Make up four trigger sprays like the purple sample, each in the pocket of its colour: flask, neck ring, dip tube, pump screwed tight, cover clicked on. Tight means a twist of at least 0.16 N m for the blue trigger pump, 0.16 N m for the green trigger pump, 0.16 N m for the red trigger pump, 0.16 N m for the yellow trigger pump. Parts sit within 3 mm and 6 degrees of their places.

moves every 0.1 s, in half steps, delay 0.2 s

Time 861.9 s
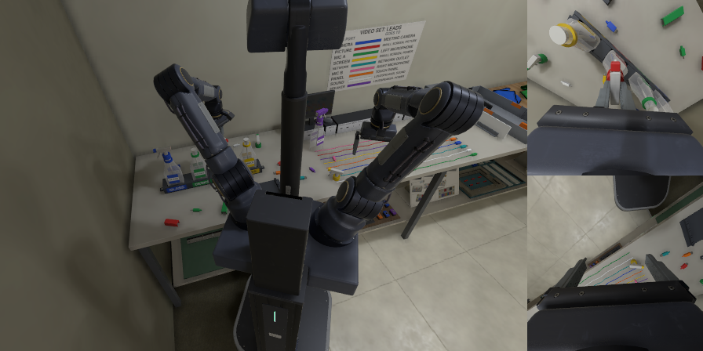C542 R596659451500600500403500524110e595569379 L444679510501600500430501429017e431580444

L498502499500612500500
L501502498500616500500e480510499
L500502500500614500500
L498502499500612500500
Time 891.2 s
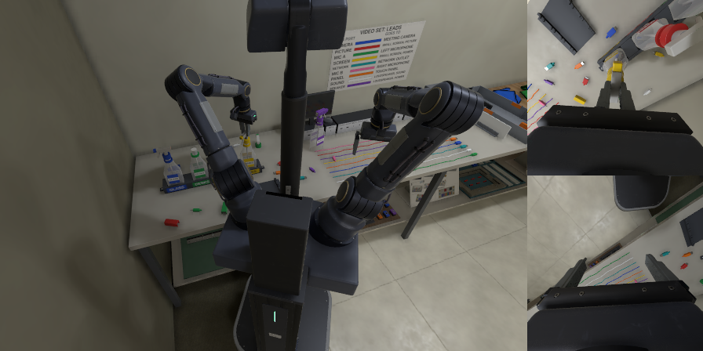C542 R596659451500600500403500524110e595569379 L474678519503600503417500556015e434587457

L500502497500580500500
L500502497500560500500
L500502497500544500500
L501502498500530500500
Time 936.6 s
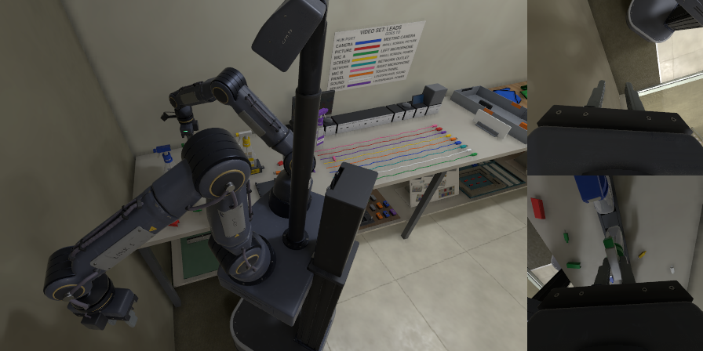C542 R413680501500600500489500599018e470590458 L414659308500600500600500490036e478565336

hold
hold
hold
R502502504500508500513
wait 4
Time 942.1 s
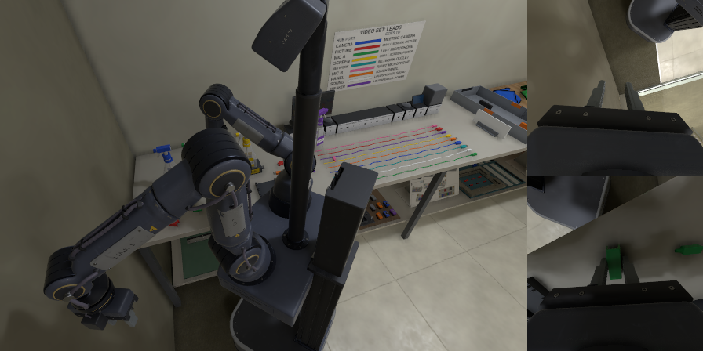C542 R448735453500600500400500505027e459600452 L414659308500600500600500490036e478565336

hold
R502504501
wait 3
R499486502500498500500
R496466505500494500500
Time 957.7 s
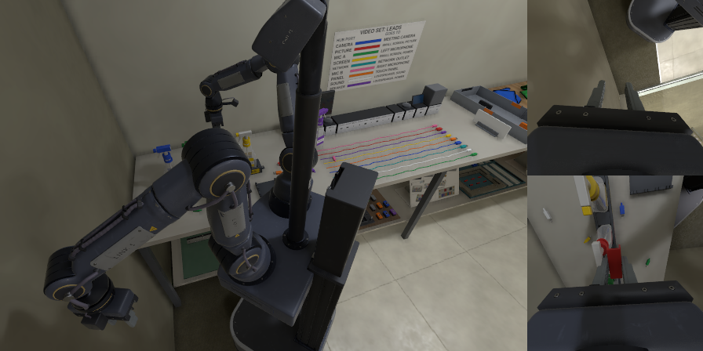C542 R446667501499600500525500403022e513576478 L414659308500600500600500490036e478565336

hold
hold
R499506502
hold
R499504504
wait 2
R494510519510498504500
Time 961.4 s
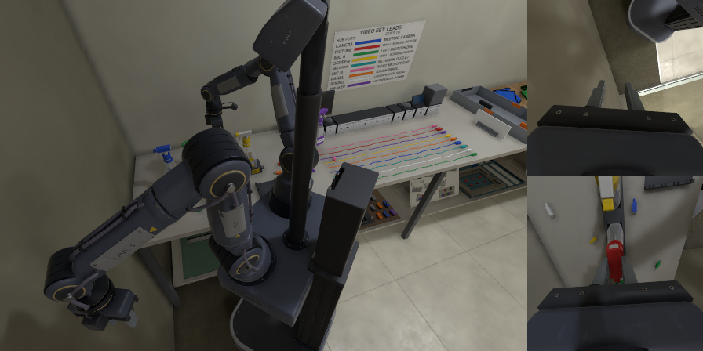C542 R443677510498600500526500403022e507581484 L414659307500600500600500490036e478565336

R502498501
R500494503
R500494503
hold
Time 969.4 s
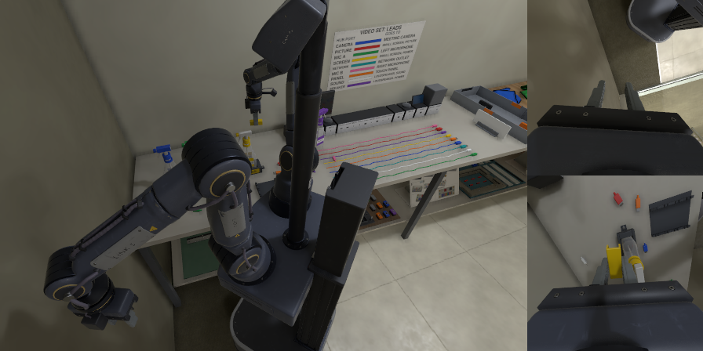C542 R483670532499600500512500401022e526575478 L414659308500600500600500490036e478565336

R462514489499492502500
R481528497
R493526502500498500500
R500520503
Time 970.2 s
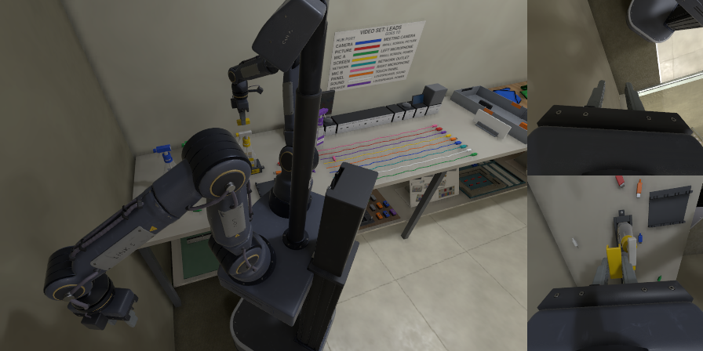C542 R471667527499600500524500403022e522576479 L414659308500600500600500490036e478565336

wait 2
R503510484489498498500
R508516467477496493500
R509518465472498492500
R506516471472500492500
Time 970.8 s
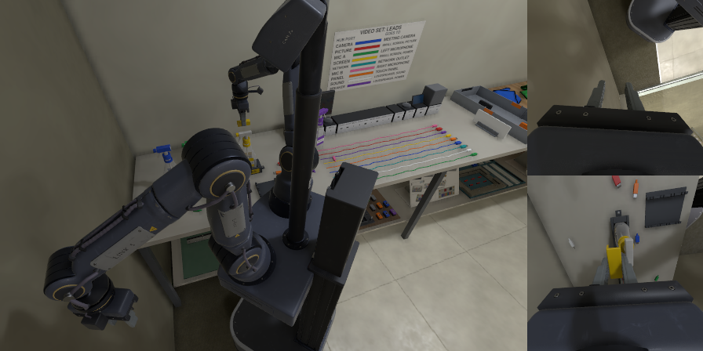C542 R471668525500600494525494403022e522576480 L414659308500600500600500490036e478565336

R504516483478500494500
R501516496487500497500
R500516500
R499516502
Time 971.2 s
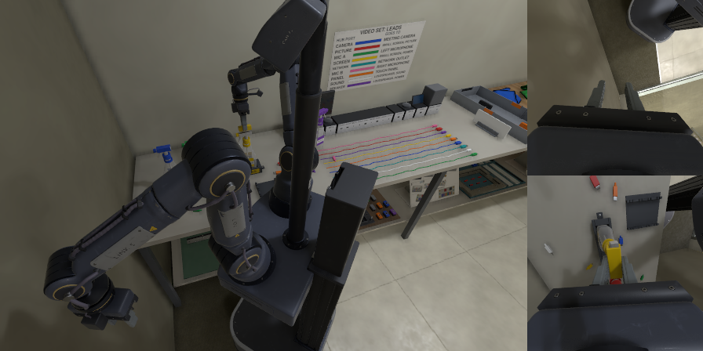C542 R473671519505597477524477406022e519579484 L414659308500600500600500490036e478565336

R500510500
R503506497502500501500
R503506497510500504500
R500510500522500506500
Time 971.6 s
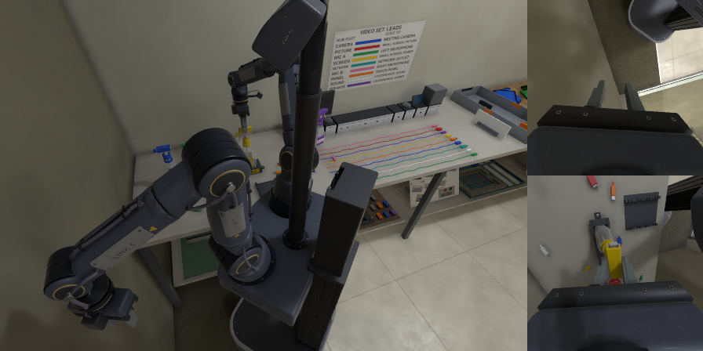C542 R473673519506597476524476406022e518580485 L414659308500600500600500490036e478565336

R499512502526500507500
R499510502523500507500
R499508504519500506500
R499508504513500503500
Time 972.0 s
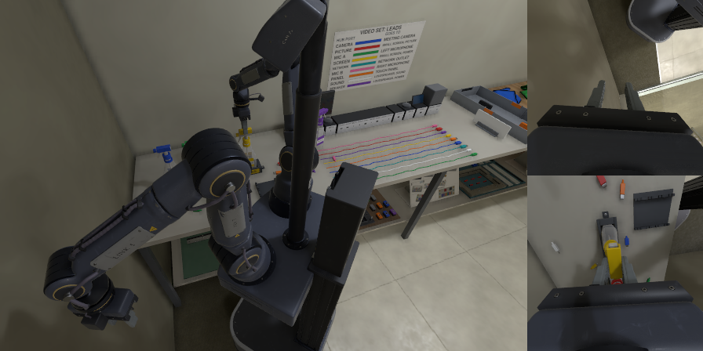C542 R473675518502600491525491404022e521577480 L414659308500600500600500490036e478565336

hold
hold
R500504503500500500500
hold
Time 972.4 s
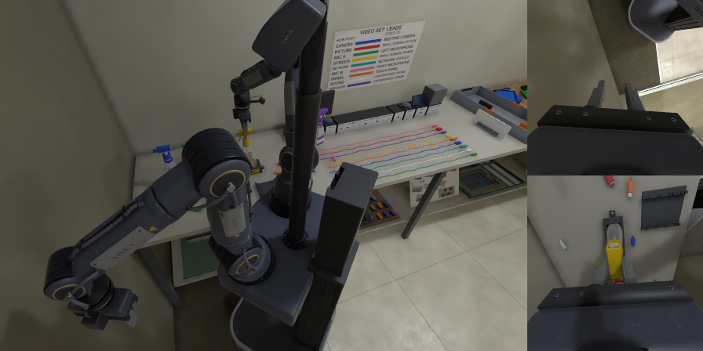C542 R473675518499600499525499403022e524575478 L414659308500600500600500490036e478565336

R500506503
R499512504
R500520503
R500522503
R500522503
R500526503
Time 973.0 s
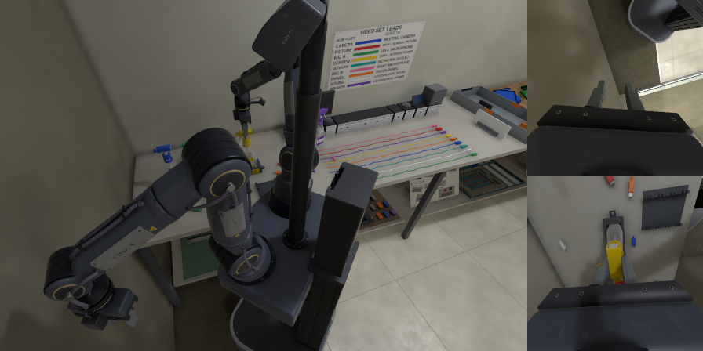C542 R473677518499600499525500403022e523575478 L414659308500600500600500490036e478565336

R500530503
hold
hold
R502512501
R502498501
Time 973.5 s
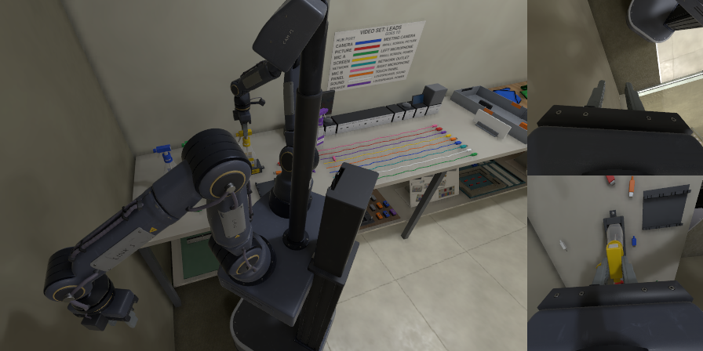C542 R473677519499600500525500403022e523575479 L414659307500600500600500490036e478565336

R502494501
R499494502
R499498502
hold
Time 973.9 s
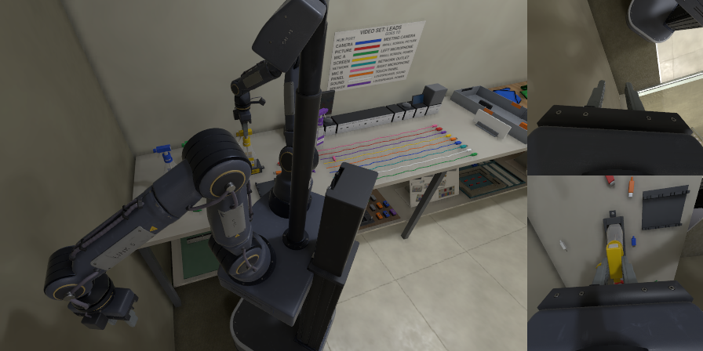C542 R473676519499600499525500403022e523575478 L414659308500600500599500490036e478566336

hold
hold
R500508503
R500512503
hold
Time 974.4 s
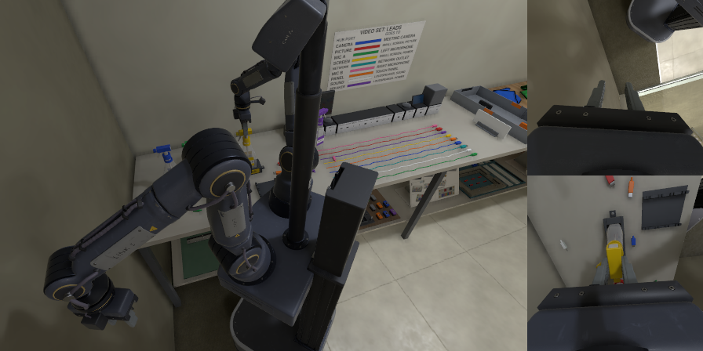C542 R473676518499600499525500403022e524575478 L414659308500600500600500490036e478565336

R500508503500500500514
hold
hold
hold
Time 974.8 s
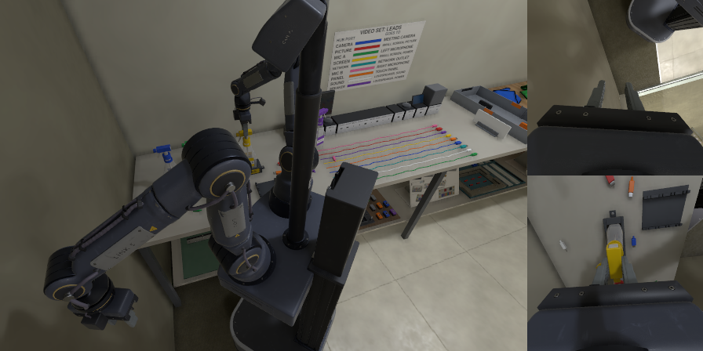C542 R473677518499600500525500403022e523575478 L414659308500600500600500490036e478565336

hold
hold
R499490502
R497474500
R498454490500504500500
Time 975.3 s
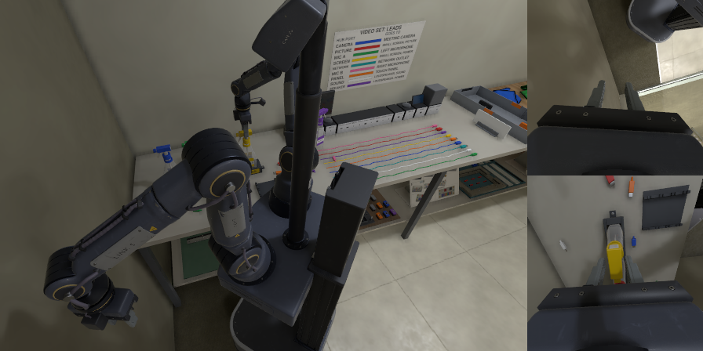C542 R473677518499600500525500403036e523575478 L414659308500600500600500490036e478565336

R498442475498510499500
R498442448498520499500
R497456426501526498500
R497470426501524498500
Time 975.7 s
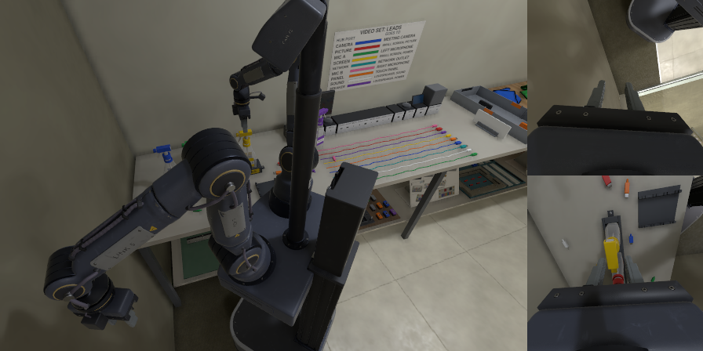C542 R473668516499600499522500402036e527573474 L414659308500600500600500490036e478565336

R498482438498516499500
R498492459497508500500
R497498476500504500500
R498502490
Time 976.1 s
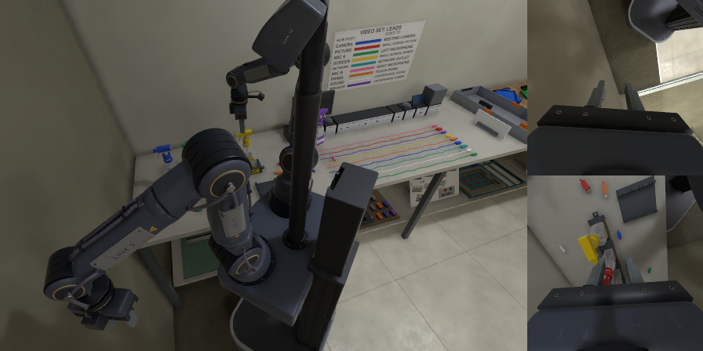C542 R472660500500600500506500400036e535570466 L414659308500600500600500490036e478565336

hold
R500502503
hold
hold
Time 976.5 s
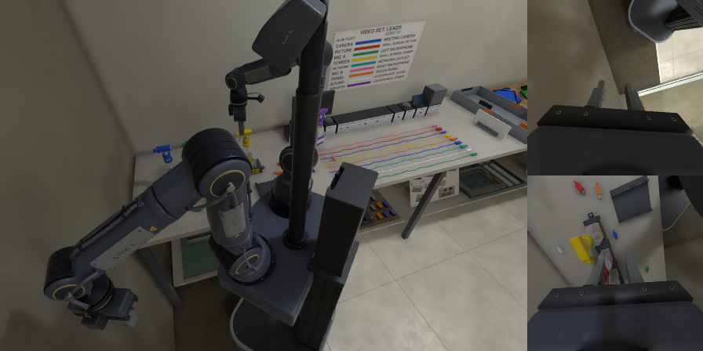C542 R472659497500600501504501400036e536570465 L414659308500600500600500490036e478565336

hold
hold
hold
hold
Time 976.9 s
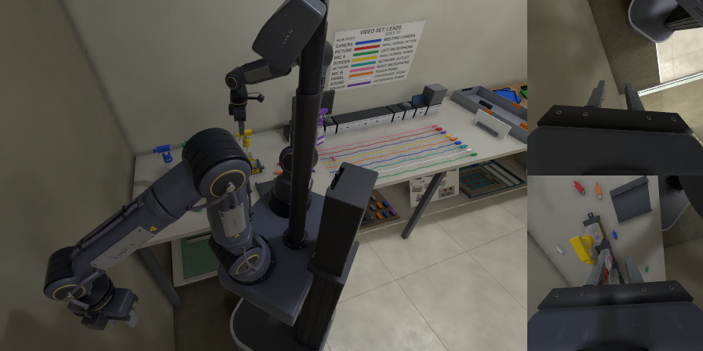C542 R472659497500600501504501400036e536570465 L414659308500600500600500490036e478565336

hold
hold
hold
hold
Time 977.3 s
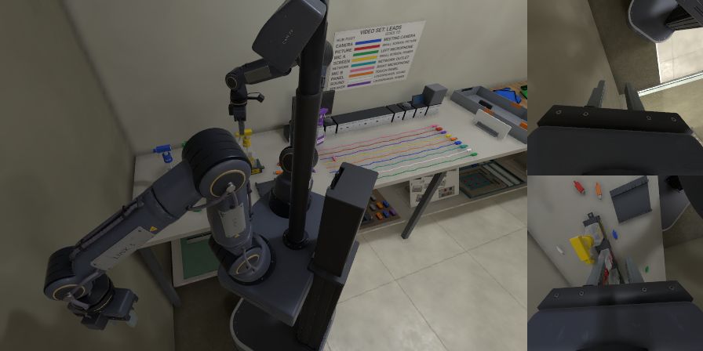C542 R472659497500600500504500400036e536570465 L414659308500600500600500490036e478565336

done
